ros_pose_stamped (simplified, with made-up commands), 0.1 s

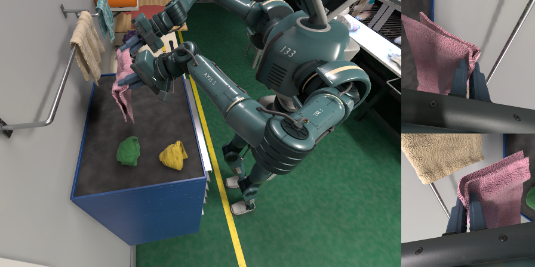R 612 -113 1262, 87 21 -45, -46 0 -89, 6. L 608 74 1265, 86 -20 -46, 47 1 88, 6. Base. Camera 497 565 1639, -15 -60 -79, -98 19 4
right_pose: {position: {x: 0.6121, y: -0.1132, z: 1.2624}, orientation: {x: -0.640, y: 0.563, z: -0.300, w: 0.429}}
right_gripper: {position: 0.0062}
left_pose: {position: {x: 0.6078, y: 0.0737, z: 1.2648}, orientation: {x: 0.636, y: 0.570, z: 0.297, w: 0.427}}
left_gripper: {position: 0.0057}
base: {forward: 0.0000, left: 0.0000, turn_left: 0.000}

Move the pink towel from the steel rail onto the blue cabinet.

right_pose: {position: {x: 0.6117, y: -0.1121, z: 1.2627}, orientation: {x: -0.640, y: 0.562, z: -0.301, w: 0.429}}
right_gripper: {position: 0.0060}
left_pose: {position: {x: 0.6075, y: 0.0749, z: 1.2650}, orientation: {x: 0.636, y: 0.570, z: 0.297, w: 0.428}}
left_gripper: {position: 0.0052}
base: {forward: 0.0020, left: -0.0149, turn_left: 0.002}
